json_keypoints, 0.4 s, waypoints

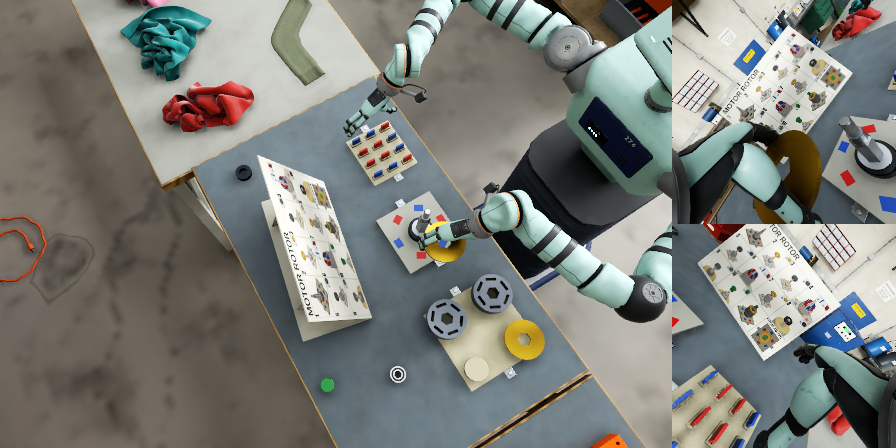R 542 -380 172, 0 0 -100, 100 0 0, 81, tips 13 -31 89, 18 110 90, 3 110 91. L 572 -8 191, 7 -1 -100, -94 34 -7, 81, tips 13 15 100, 18 -92 102, 4 -90 105. Base. Camera 930 186 1279, -14 -31 -94, -86 50 -4
{"right": {"points": [541.9, -379.4, 292.0, 491.3, -379.9, 172.1, 591.9, -380.0, 171.9], "thumb": [13.3, -31.3, 89.2], "index": [17.9, 109.8, 89.9], "middle": [3.3, 110.4, 90.7]}, "left": {"points": [563.9, -7.0, 310.8, 525.2, 9.1, 187.6, 619.7, -24.8, 194.6], "thumb": [12.5, 15.1, 100.2], "index": [18.2, -92.4, 101.6], "middle": [3.6, -90.4, 105.0]}, "base": [0.0, 0.0, 0.000]}

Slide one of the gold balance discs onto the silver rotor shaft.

{"right": {"points": [541.4, -379.7, 292.1, 490.9, -380.2, 172.2, 591.5, -380.2, 172.0], "thumb": [13.2, -31.5, 89.0], "index": [17.8, 110.1, 90.2], "middle": [3.3, 111.1, 91.3]}, "left": {"points": [546.7, -86.9, 295.7, 507.2, -78.8, 172.4, 604.4, -95.1, 179.8], "thumb": [12.3, 10.9, 101.2], "index": [17.7, -84.0, 104.2], "middle": [3.7, -83.2, 106.1]}, "base": [0.1, -0.1, 0.000]}
